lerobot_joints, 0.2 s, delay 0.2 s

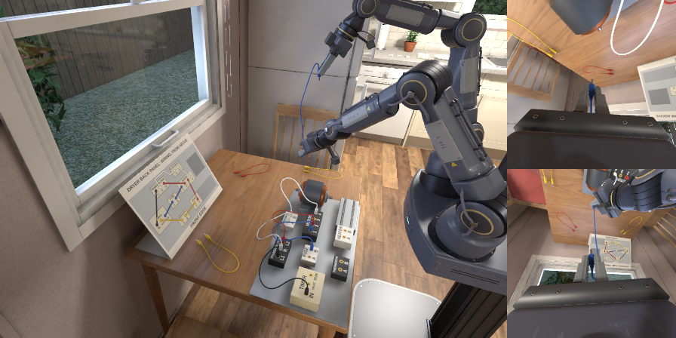R joints -36 21 -20 65 -12 74 -1, 552 -134 559, 44 13 -89, -29 96 0, 11. L joints -35 51 -9 93 -25 5 10, 573 -105 245, 53 -41 -74, 63 78 1, 11. Torso joints 574. Base. Camera 415 902 837, 28 -78 -56, -94 -35 2
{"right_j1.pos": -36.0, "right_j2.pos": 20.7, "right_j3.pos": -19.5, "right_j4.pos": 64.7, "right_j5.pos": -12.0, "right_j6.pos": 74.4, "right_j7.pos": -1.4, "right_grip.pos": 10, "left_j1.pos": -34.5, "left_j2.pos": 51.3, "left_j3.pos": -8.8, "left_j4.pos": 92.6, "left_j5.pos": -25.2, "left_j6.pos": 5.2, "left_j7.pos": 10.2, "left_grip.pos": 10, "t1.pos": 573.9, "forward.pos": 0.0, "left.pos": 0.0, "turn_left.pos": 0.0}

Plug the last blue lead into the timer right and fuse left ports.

{"right_j1.pos": -36.0, "right_j2.pos": 20.6, "right_j3.pos": -19.0, "right_j4.pos": 68.5, "right_j5.pos": -11.9, "right_j6.pos": 70.9, "right_j7.pos": -1.7, "right_grip.pos": 0, "left_j1.pos": -34.7, "left_j2.pos": 50.2, "left_j3.pos": -9.3, "left_j4.pos": 93.8, "left_j5.pos": -25.1, "left_j6.pos": 5.1, "left_j7.pos": 10.4, "left_grip.pos": 0, "t1.pos": 573.9, "forward.pos": 0.1, "left.pos": 0.0, "turn_left.pos": 0.0}
